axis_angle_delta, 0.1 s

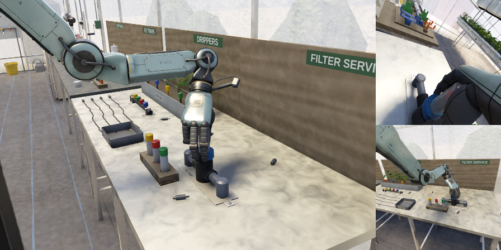R 585 210 100, 0 0 -100, 2 -100 0, 51, tips 19 20 148, 31 90 150, 8 90 149, -14 49 78. Base. Camera 811 -627 500, -29 89 -35, 96 29 -5

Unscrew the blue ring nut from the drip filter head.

position: 0.0 0.0 0.0; gripper: 3.5; thumb: 0.3 4.0 -1.1; index: -0.2 -1.9 -0.4; middle: -0.1 -1.7 -0.5; ring: 0.0 0.0 -0.4
base: 0.0 0.0 0.0
